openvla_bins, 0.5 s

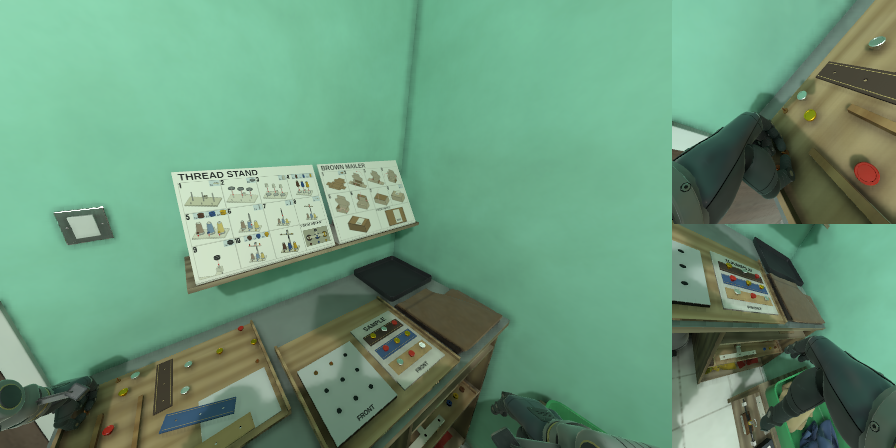R 329 412 417, 4 92 38, 21 -38 90, 96, tips 15 -12 123, 21 106 124, 4 106 125, -13 107 122, -28 104 102. L -620 472 554, 0 94 33, 30 32 -90, 1, tips 18 -35 106, 19 -57 107, 6 -44 73, -10 -40 65, -21 -39 59. Base. Camera 635, 0 -94 -33

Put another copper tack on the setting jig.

128 128 128 128 128 128 255 128 128 128 128 128 128 128 128 128 128 128 128 128 128 128 149 97 122 129 135 130 0 128 127 128 128 129 128 128 128 125 128 128 125 129 127 126 128 128 128
